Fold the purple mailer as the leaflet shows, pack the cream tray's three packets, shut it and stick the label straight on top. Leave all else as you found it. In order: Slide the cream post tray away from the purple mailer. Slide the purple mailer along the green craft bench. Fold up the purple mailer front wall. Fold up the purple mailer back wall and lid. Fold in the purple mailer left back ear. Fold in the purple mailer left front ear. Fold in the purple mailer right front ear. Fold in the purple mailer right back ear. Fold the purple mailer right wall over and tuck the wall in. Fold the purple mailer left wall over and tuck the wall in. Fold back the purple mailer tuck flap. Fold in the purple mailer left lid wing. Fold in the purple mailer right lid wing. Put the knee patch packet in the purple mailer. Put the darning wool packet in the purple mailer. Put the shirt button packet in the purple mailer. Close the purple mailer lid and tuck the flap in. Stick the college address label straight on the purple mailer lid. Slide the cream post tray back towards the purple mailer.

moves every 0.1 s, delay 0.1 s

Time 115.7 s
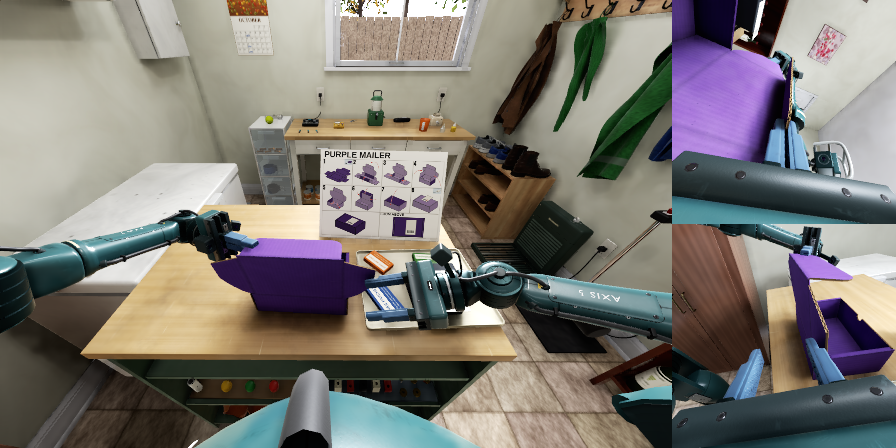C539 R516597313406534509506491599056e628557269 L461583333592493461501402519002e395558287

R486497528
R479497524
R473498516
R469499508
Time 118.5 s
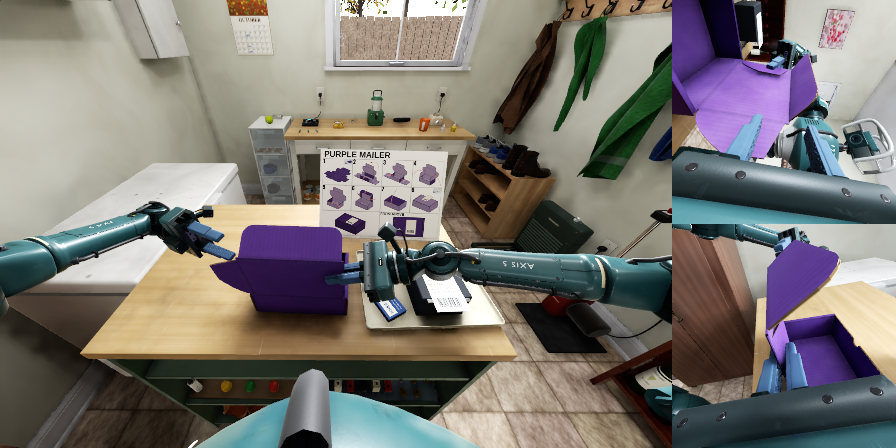C539 R497596324406533509507491599007e615559289 L444583333592507461498402479055e391555284

L481510496536500498500
L481510497537500498500
L481510496536500498500
L485511490536499498500e478495472
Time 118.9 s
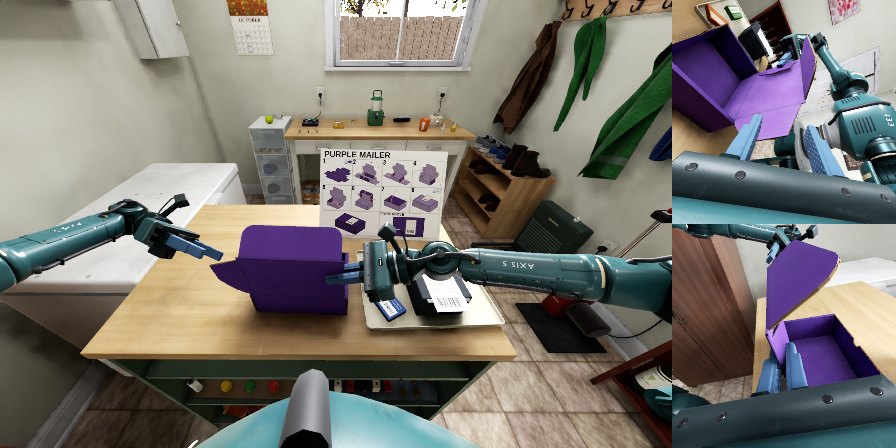C539 R497596324406533509507491599007e615560289 L436587331592523468495426433055e385554278

L490512482536499498500e475496465
L494513475536500498500e475497458
L496514470536500498500e477498454
L498513469536500498500
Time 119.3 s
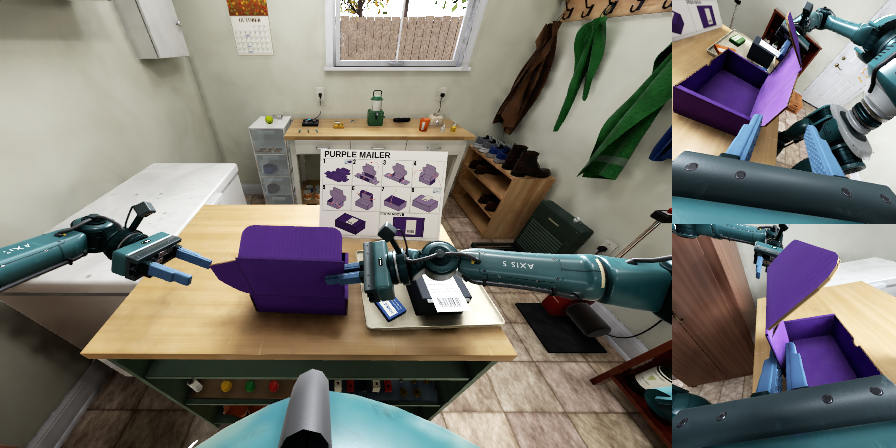C539 R497596324406533509507491599007e615559289 L432593323593533483494470405055e375552263

L498512470534500498500
L499508481521500499500
L500503493508500500500
hold
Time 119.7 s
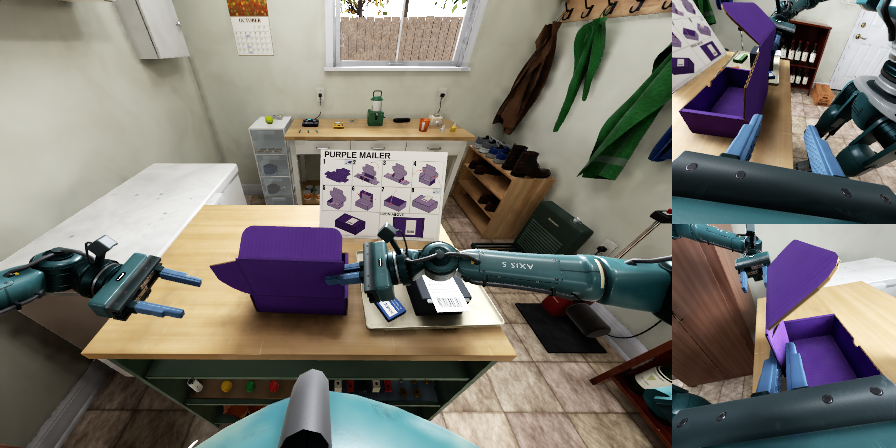C539 R497596324406533509507491599007e615560289 L432597313594535497494508401055e369551246

hold
hold
L515501498500500499500
L528502498501499499500
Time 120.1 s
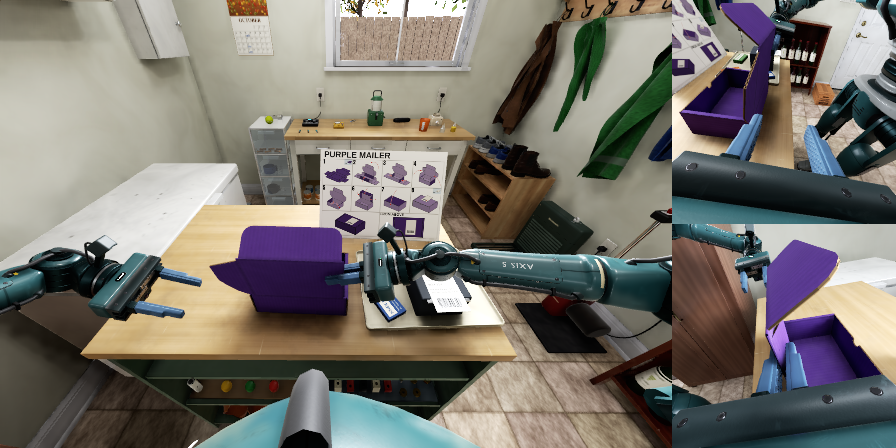C539 R497596324406533509507491599007e615560289 L432597313594535497494509401055e369551245

L526501508501499500500
L514498521
L509497530
L510497531
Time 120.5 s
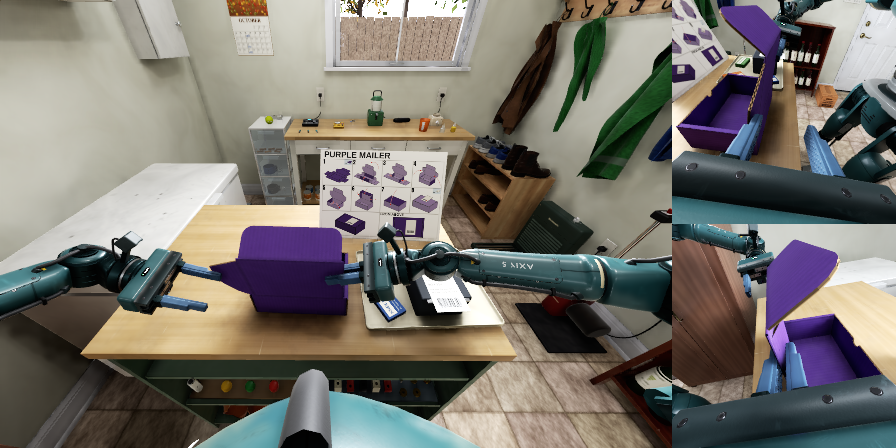C539 R497596324406533509507491599007e615560289 L441597318594535498495510401054e370553249

L516497528e510503526
L523498522e510501525
R499503498 L529499514
L533499506
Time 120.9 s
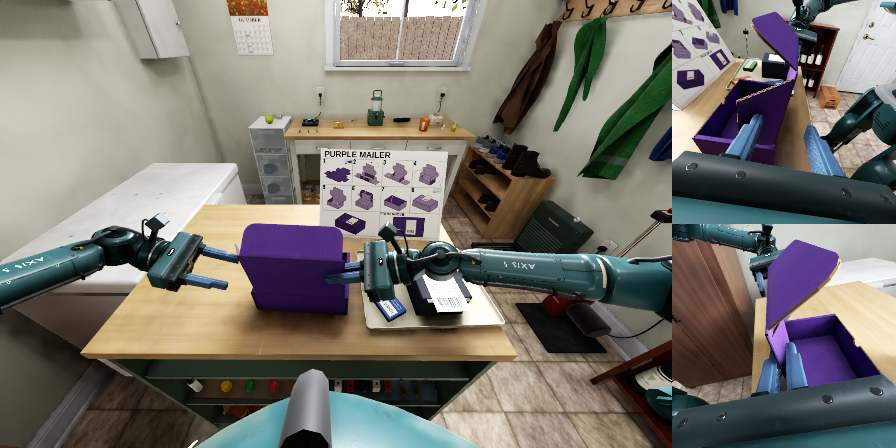C539 R497596324406533511508491599007e615559289 L448596328594535498494510401054e374554260

L533500497
L530501491
L519501492
hold
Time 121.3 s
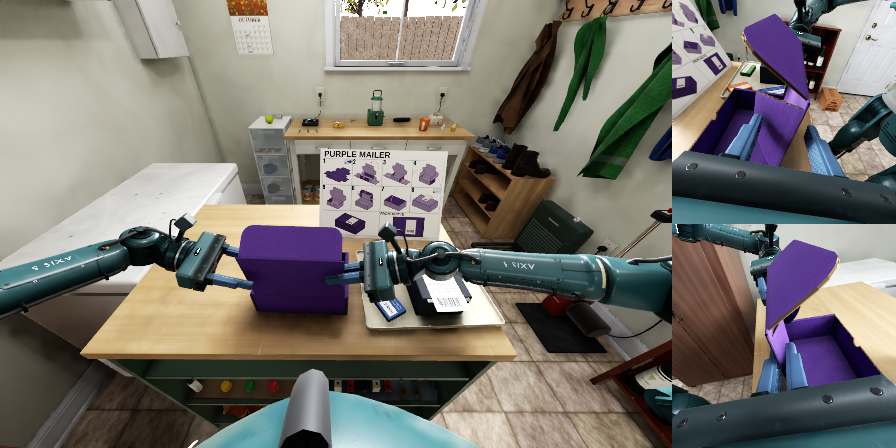C539 R497596324406533510507491599007e615560289 L461596327594535499495510401055e376555264

hold
hold
hold
hold
L500501499
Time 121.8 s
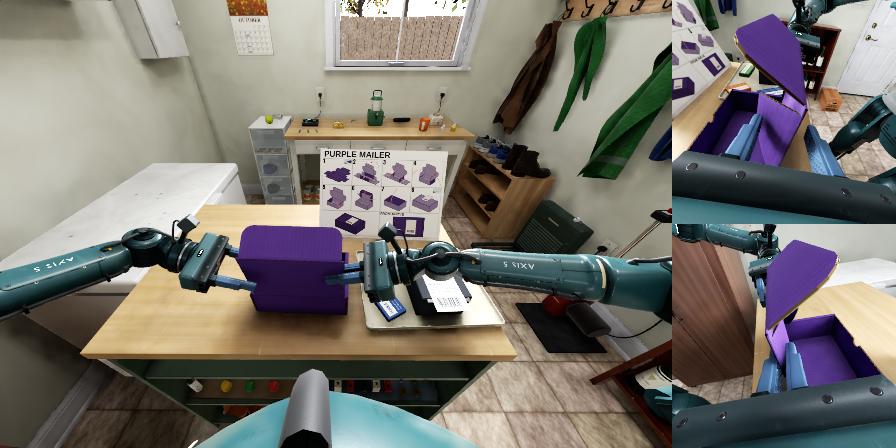C539 R497596324406533509507491599007e615560289 L462596327594535499495510401055e376555264

hold
hold
L499501500
hold
L500500500500500500460
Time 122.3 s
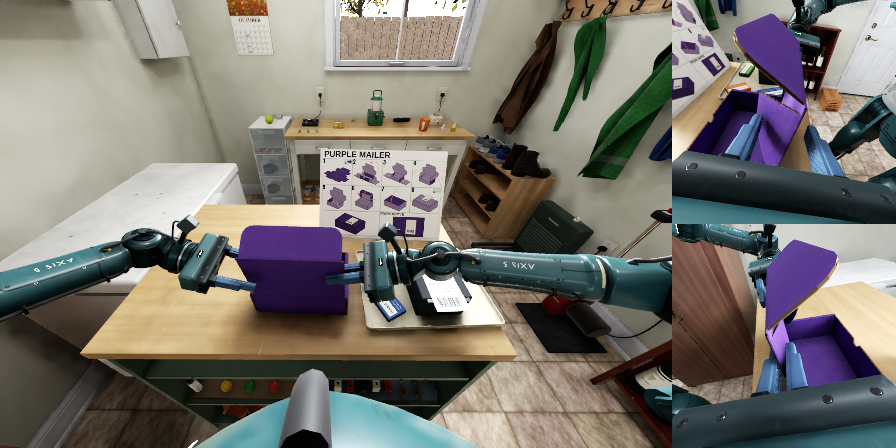C539 R497596324406533509507491599007e615560289 L462596326594535499495510401055e376556263

L500500500500500500460
L500500499500500500460
L500500498500500500460
hold
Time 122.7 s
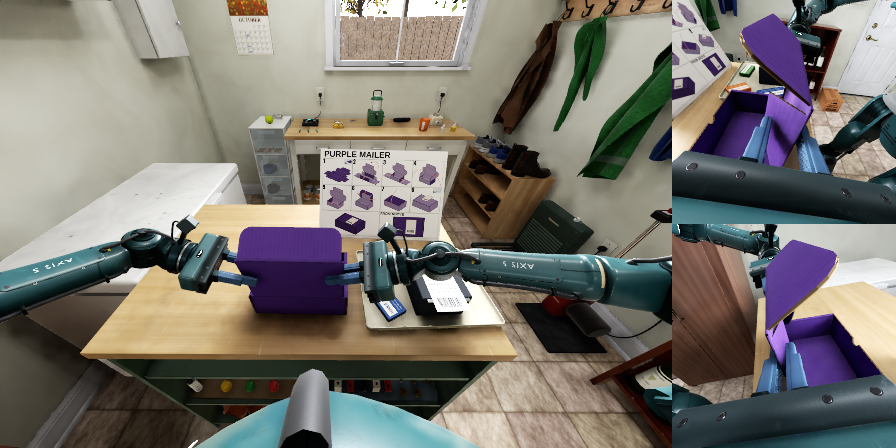C539 R496596323406533509506491599007e615560289 L462596326594535499495510401027e376556263

L500501498
hold
hold
L500500499
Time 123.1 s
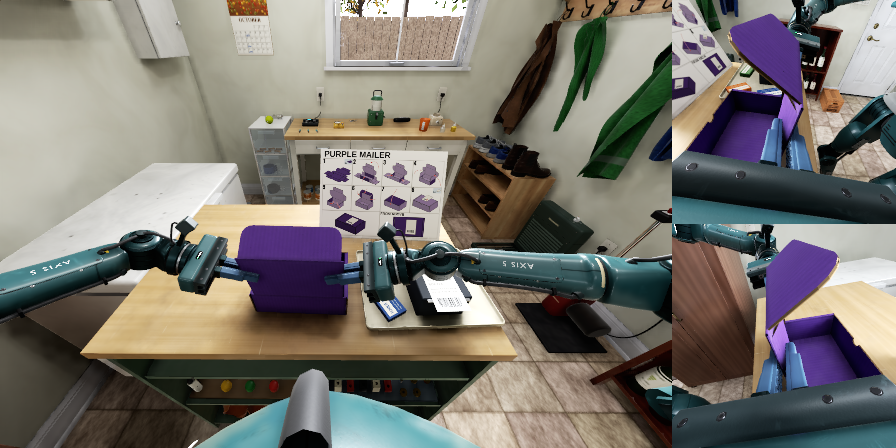C539 R496596324406533510507491599007e615559289 L462596326594534500496510401007e376556263

hold
hold
R501501500500499499540
R503500501501498499540
R515499504501498499540
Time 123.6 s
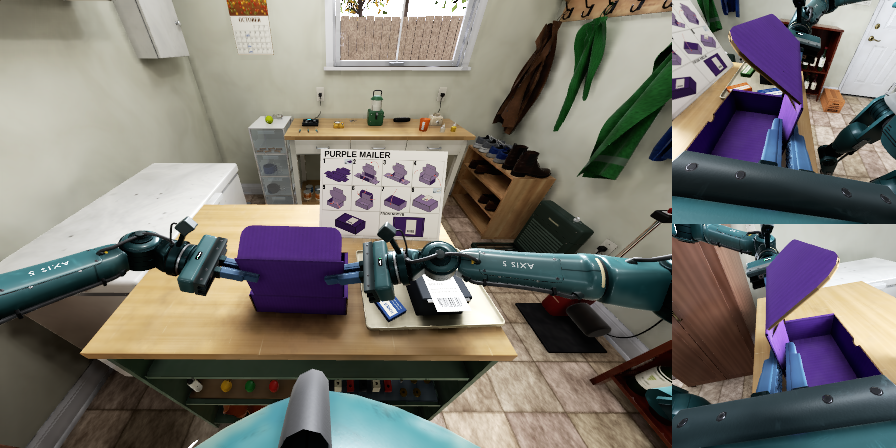C539 R496596324406533509507491599007e615559289 L462596326594534500497510401006e375555262

R529498507500499500539
R541499503e522498471
R545500498499501499500
R538502499495506492500
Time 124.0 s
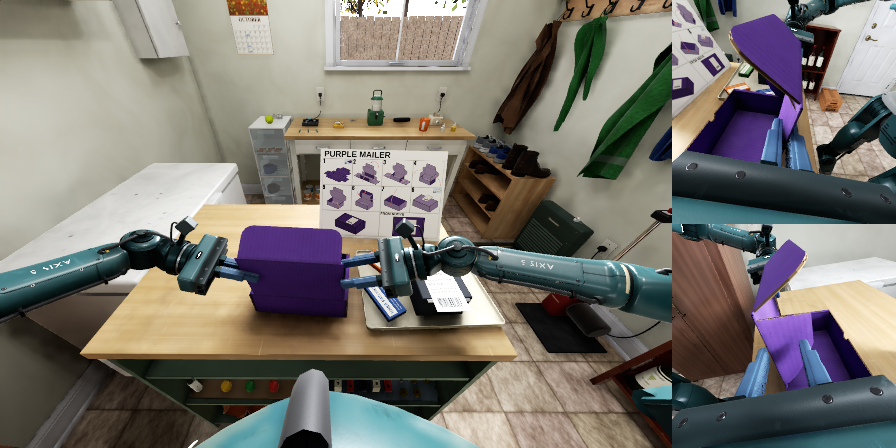C539 R507596325406534508505490599044e621560282 L462596325594534499495510401006e376555263

R527505503490512486500
R516505507488515483500
R510504508488516483500
R509504509488516483500e494470514 Le500500500
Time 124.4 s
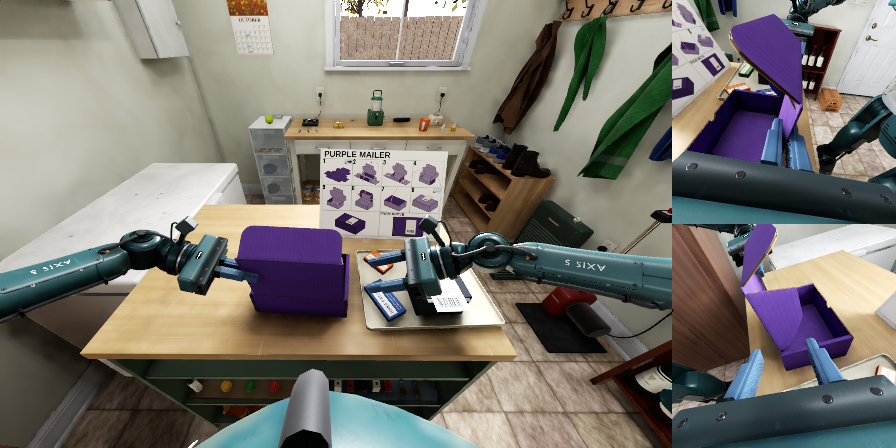C539 R520597326415550516518500598056e626550276 L462596326594534499495510401006e376556263

R510505509486517482500
R511505510485519480500
R513505510484521478500
R515504510483523476500
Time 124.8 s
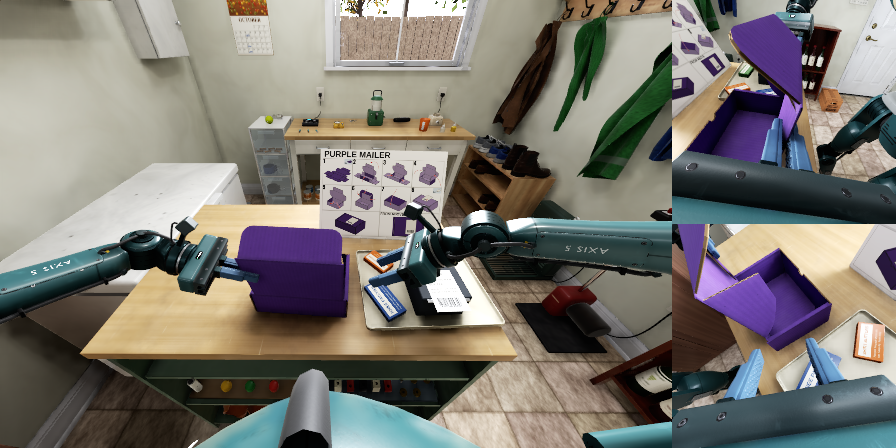C539 R524599330437574522543510590056e622539283 L462596326594534499495510401006e376556263

R515504509482524475500
R514503508482523475500e465475532
R514503507482523475500
R514502506482522476500
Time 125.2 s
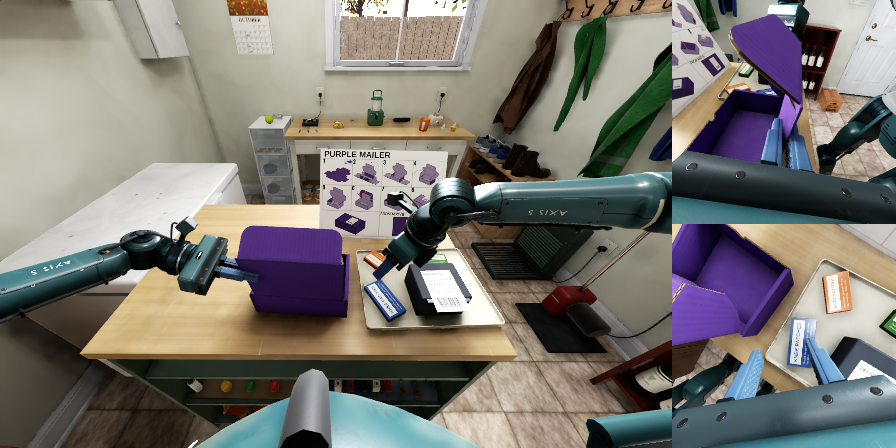C539 R530601333474595515573509568056e611529295 L462596326594534499495510401006e376556263

R510501503487516483500
R505500501494507492500
hold
hold
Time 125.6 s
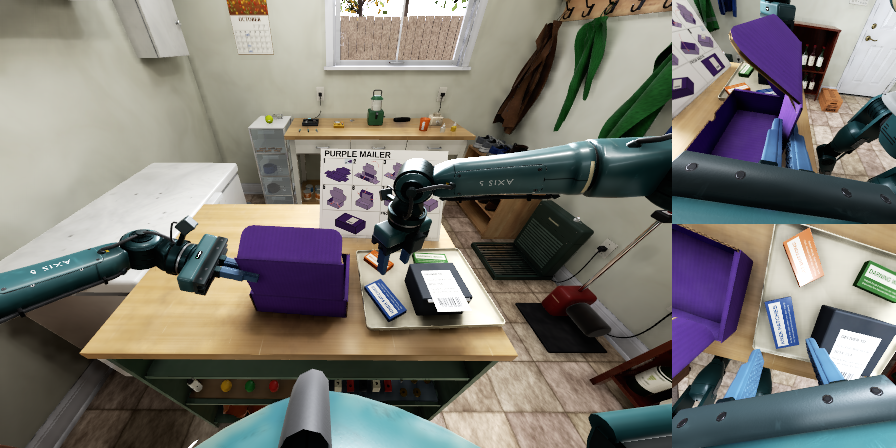C539 R534601335500600500587500549056e599525303 L462596325594534499495510401006e376556262

L500500501500500500540
L497500502500500500540
L488500506500500500540
L478500509500500500533
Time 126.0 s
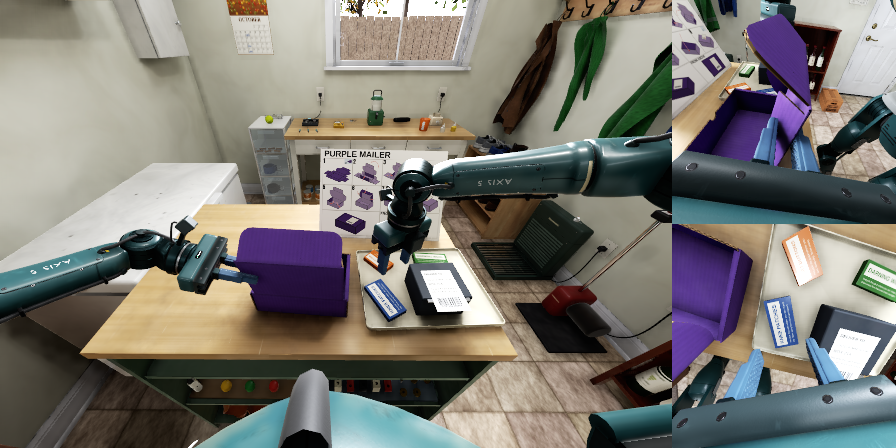C539 R534601335500600500587500549056e599525303 L461596326594534499495510401021e376556263

L467500507
L460500502e495494492
L455501495
L455501490499499500500
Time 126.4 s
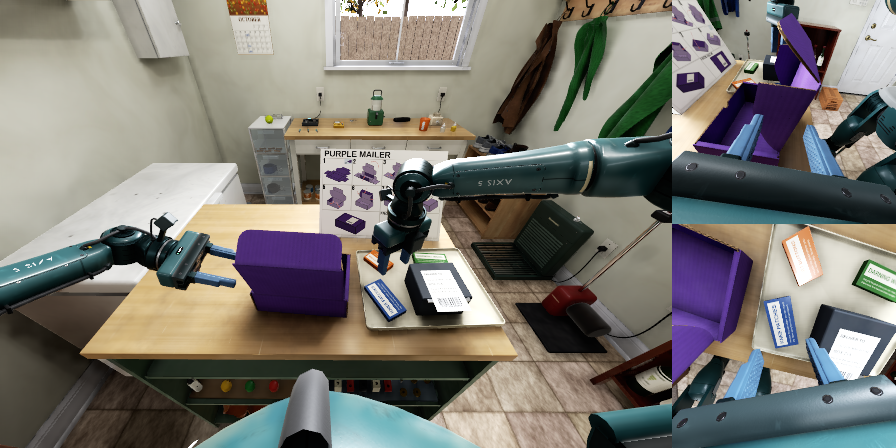C539 R534601335500600500587500549056e599525303 L449596328594534499495510401054e374555260

L465501487495493502500
L479501488490486504500
L491501489485479505500
L497501491482474506500
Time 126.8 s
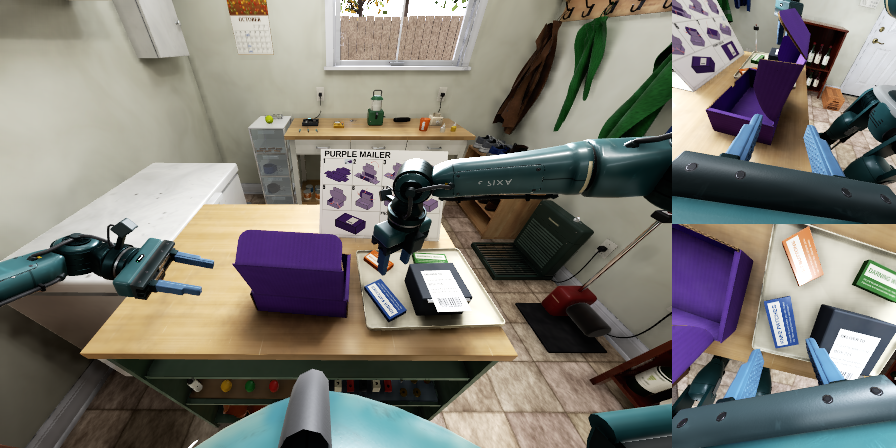C539 R534601335500600500587500549056e599525303 L434596324593537506506503400054e370551250

L499501491481471506500
L499502491482472506500
L498503490482472507500
L498503490481472507500
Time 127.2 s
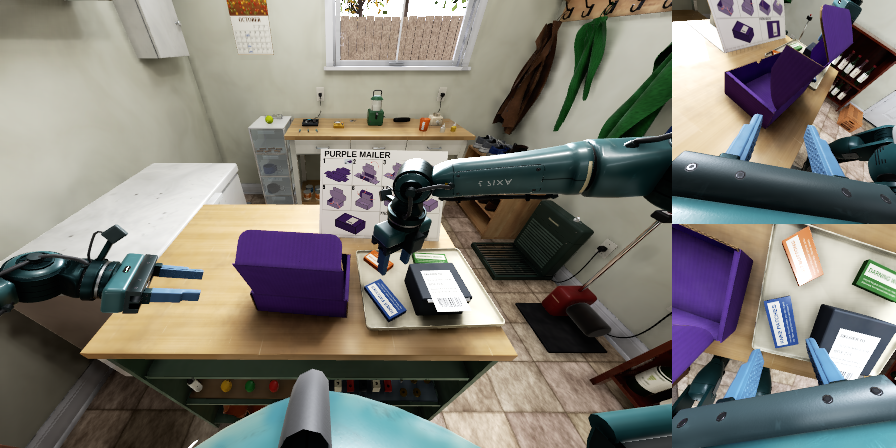C539 R534601335500600500587500549056e599525303 L433597320582549530544480413054e367546235

L497501490482473506500
L497502490483474505500
L497502490483474505500
L497502489483475505500
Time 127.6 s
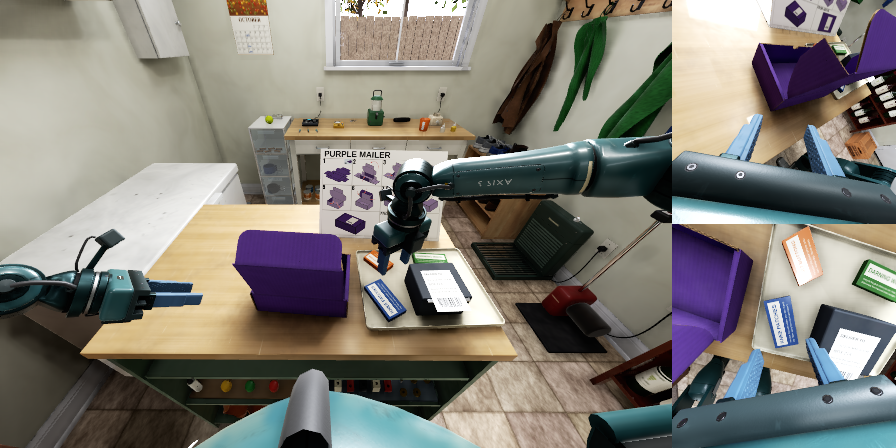C539 R534601335500600500587500549056e599525303 L432598315562565544575467443054e366543226

L497502491487479505500
L498501496493488503500
hold
hold
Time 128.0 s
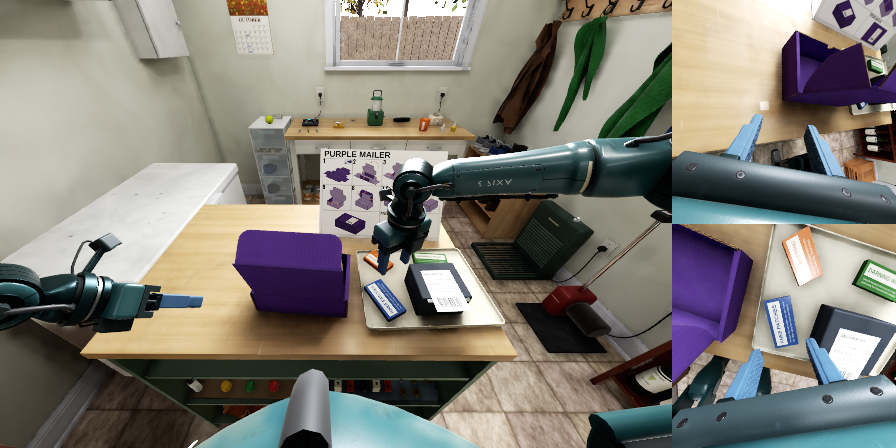C539 R534601335500600500587500549056e599525303 L431598312545577546589464472054e366542224

hold
hold
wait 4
R499518499500500500516
R499537499500501500500
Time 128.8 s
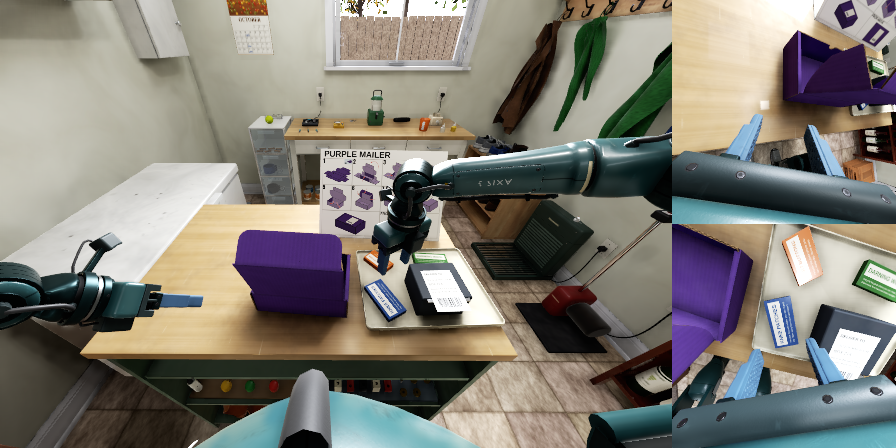C539 R534601335500600500587500549056e599525303 L431598312545577546589464473054e367542225

R499546499
R498545499
R498544499
R499541499500501500500e490517507
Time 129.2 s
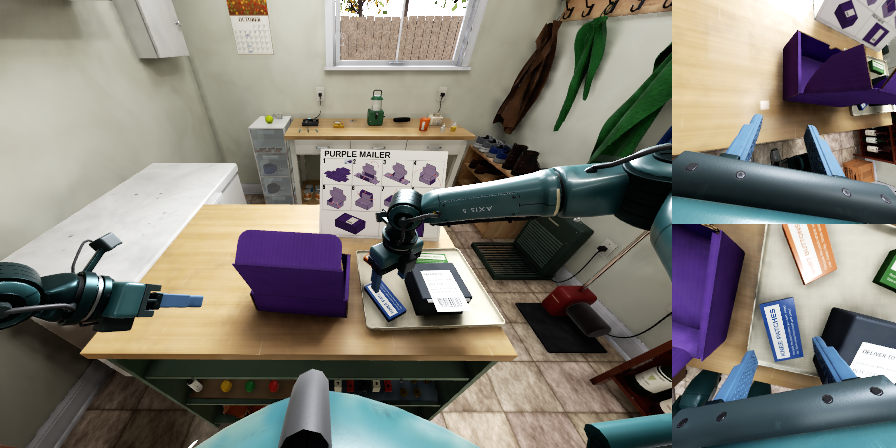C539 R534618334500600500587500549072e597533306 L431598312545577546589464473054e367542224

R499534500e493516505
R500526500e496514503
R500515500e498507501
hold
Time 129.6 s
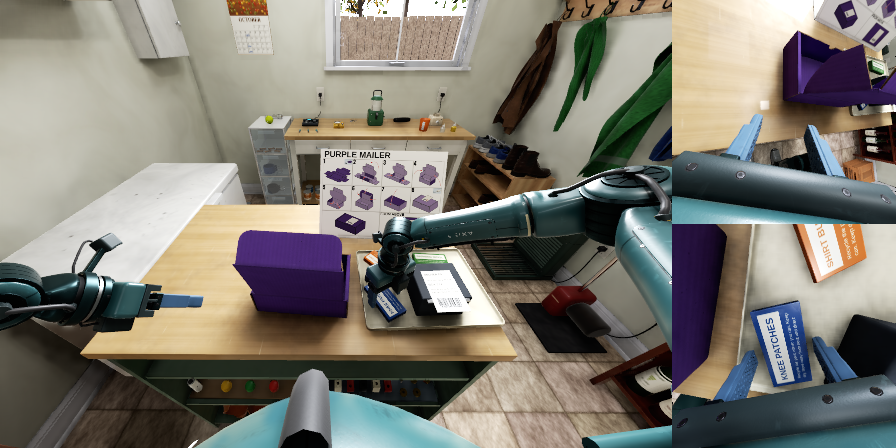C539 R533633334500600500588500548072e593541308 L431599312545577546589464473054e367542225

hold
hold
hold
hold
hold
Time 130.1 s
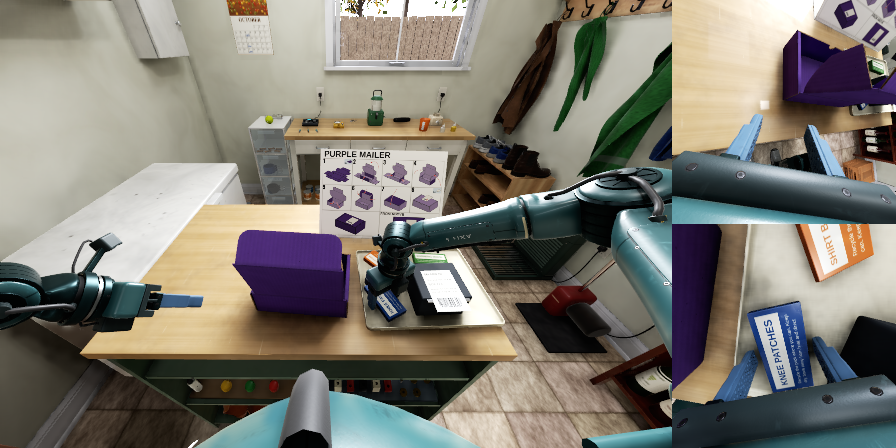C539 R533634334500600500588500548072e593541309 L431598312545577546589464473054e367542225

R500499500
hold
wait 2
R500500500500500500471
hold
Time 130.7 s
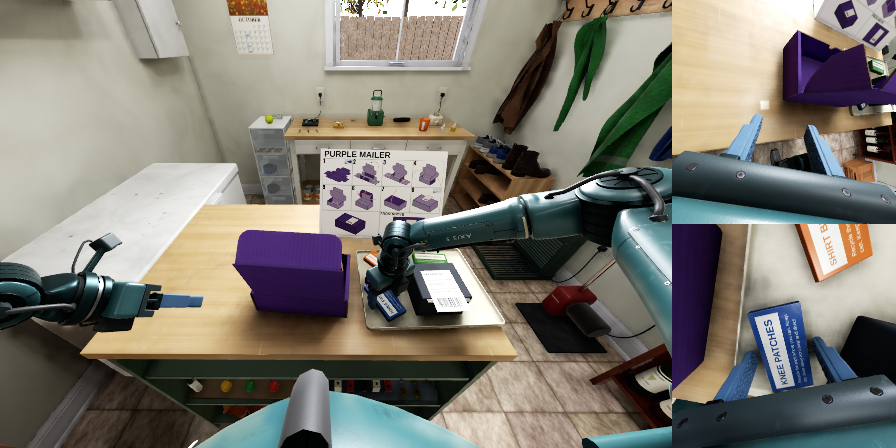C539 R533634334500600500588500548071e593541309 L431598312545577546589464473054e367542225

hold
hold
hold
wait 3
R500479500
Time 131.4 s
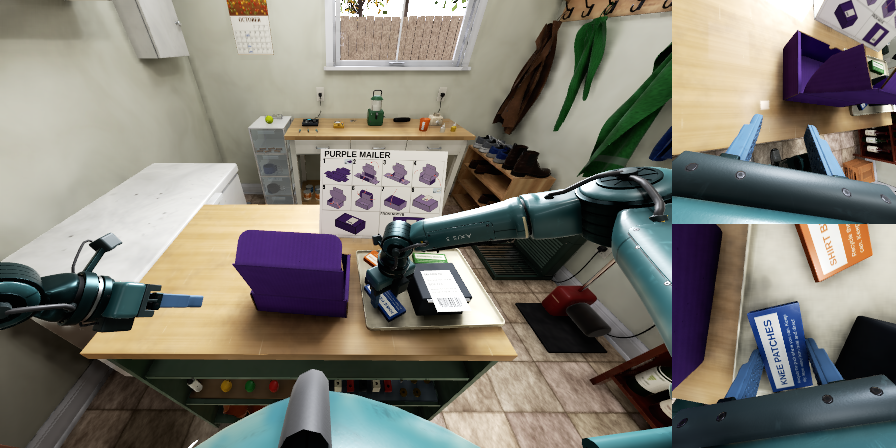C539 R533634334500600500588500548054e593541309 L431598312545577546589464473054e367542225

R498460502500498500500
R485457511500488500500
R470468520499476500500
R460475527499468500500
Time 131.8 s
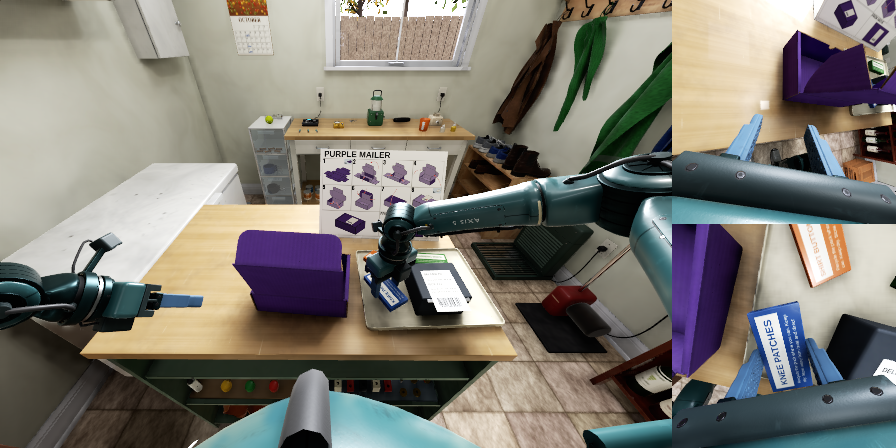C539 R531622336500600501584500554054e593535308 L431598312545577546589464473054e366542225

R457477530500465500500
R455477531501464500500
R456479529501465500500
R455486518501465500500
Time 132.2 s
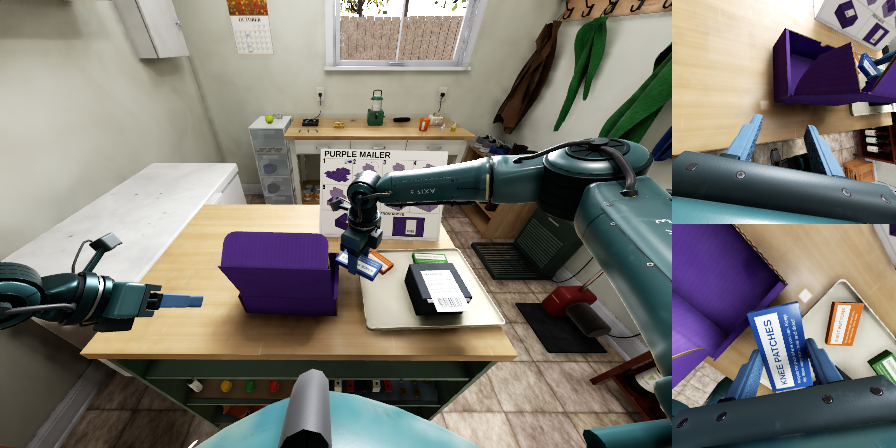C539 R514611348500600499549500587054e577534314 L431598312545577546589464473054e367542225

R453494505501468500500
R449500497501479500500
R449503494e452504500
R466504495500499500500
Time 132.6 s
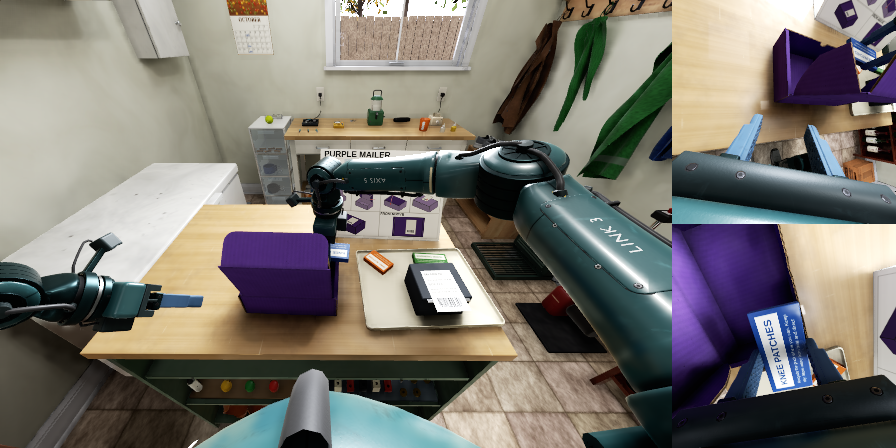C539 R494608352500600500509500600054e558536317 L431598312545577546589464473054e366542225

hold
R500500500
hold
R498501500
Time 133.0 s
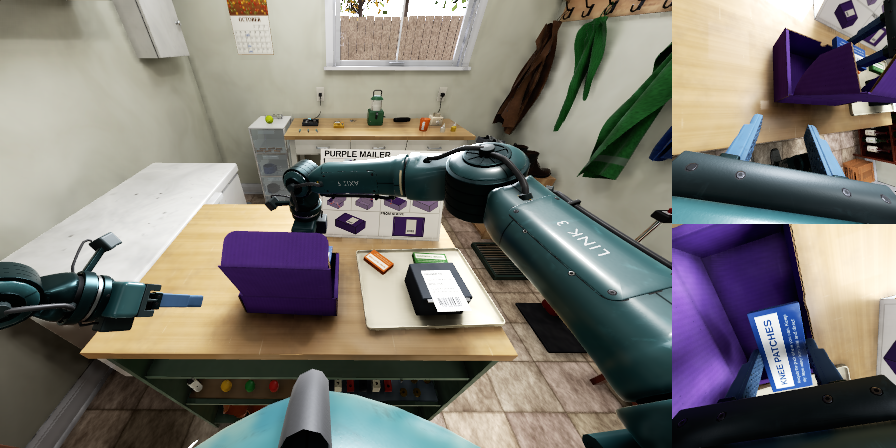C539 R485608351500600500508500600054e549536316 L431598312545577546589464473054e366542225

R488508496500498500500
R479517492500496500500
R480527492
R488535495500498500500
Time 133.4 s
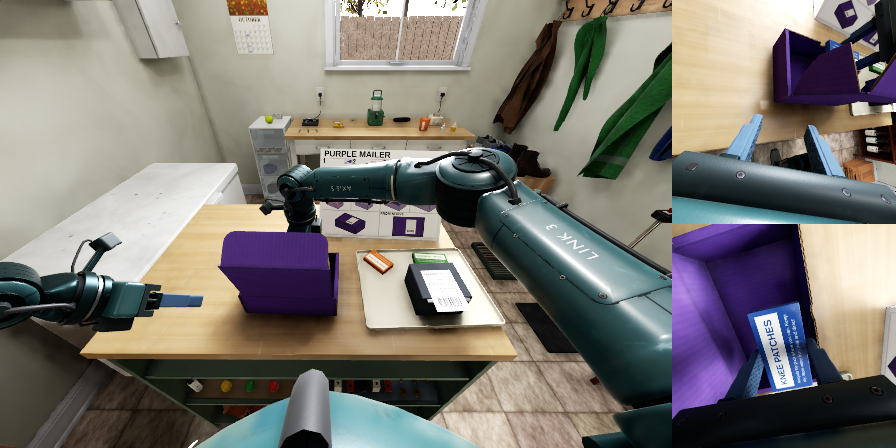C539 R480612349500600500505500600054e545538316 L431598312545577546589464473054e366542224

R495540498
R498540500
R499533500501500500500
R500523500
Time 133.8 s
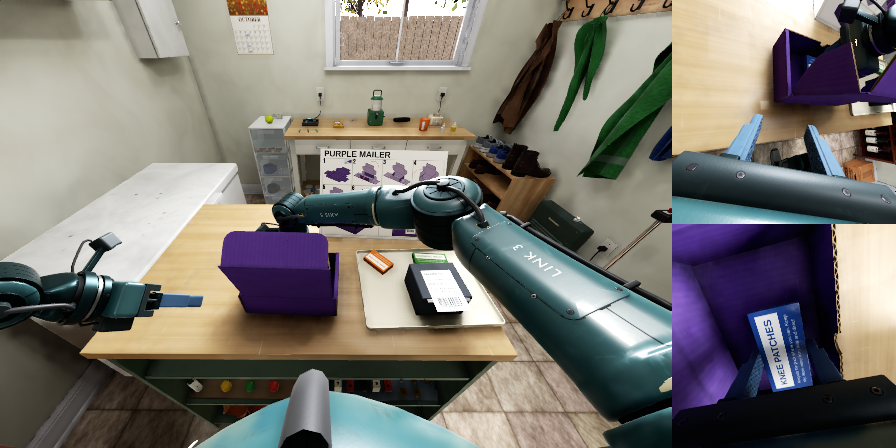C539 R477628348500600499503501600054e540548314 L431598312545577546589464473054e366542224

R500512500
hold
hold
R501500500500500500510
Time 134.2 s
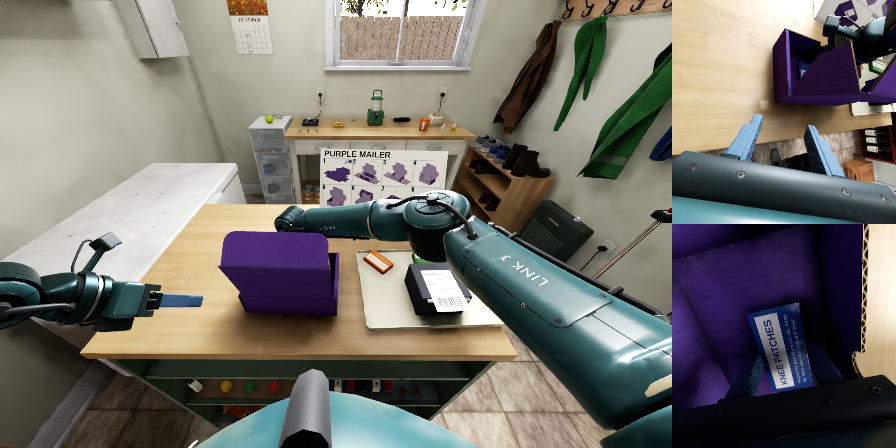C539 R477634348500600500503500600054e538552314 L431598312545577546589464473054e366542225

R501500500500500500509
hold
hold
R500496500
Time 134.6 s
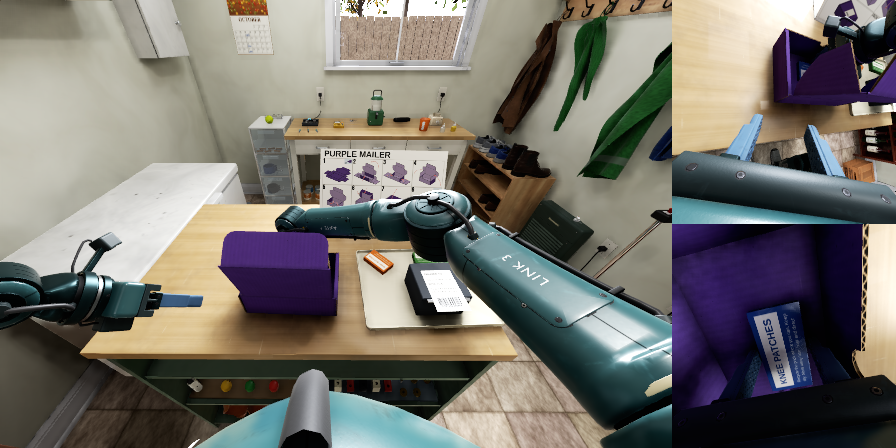C539 R477634348500600500503500600063e539552314 L431598312545577546589464473054e367542225

R500476500
R500454501
R500443504
R503445508
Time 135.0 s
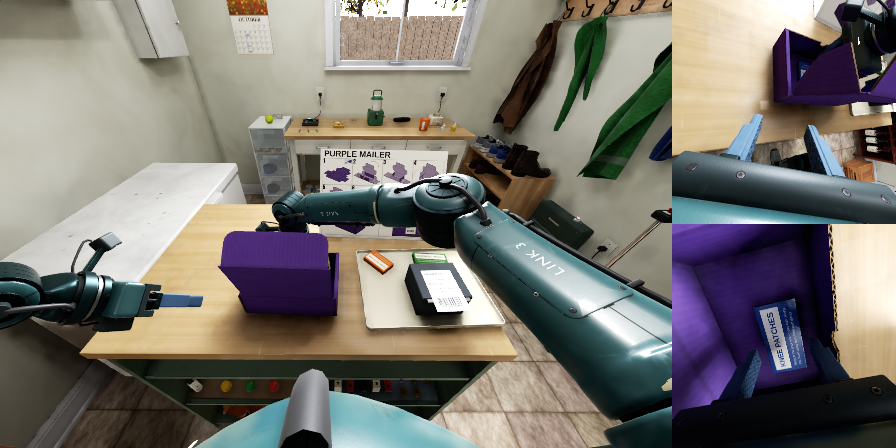C539 R477621348500600501503500600063e541546315 L431598312545577546589464473054e367542225

R518461515
R538477520499501500500
R558492519
R569500514500501500500
